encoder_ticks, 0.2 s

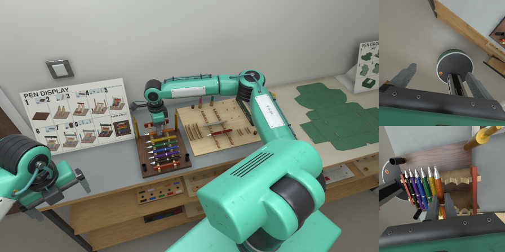R joints 97 30 -100 86 105 -86 -14, 628 -130 125, -14 6 -99, 92 -37 -15, 13. L joints 122 62 -91 121 -62 105 -116, 426 283 330, 0 0 -100, 0 -100 0, 110. Torso joints 586. Camera 45 201 915, 50 -44 -75, -63 -78 4
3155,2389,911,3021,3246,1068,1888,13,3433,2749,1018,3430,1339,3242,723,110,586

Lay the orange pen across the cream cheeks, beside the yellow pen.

3150,2389,910,3021,3241,1074,1887,9,3434,2748,1019,3429,1340,3243,723,110,586
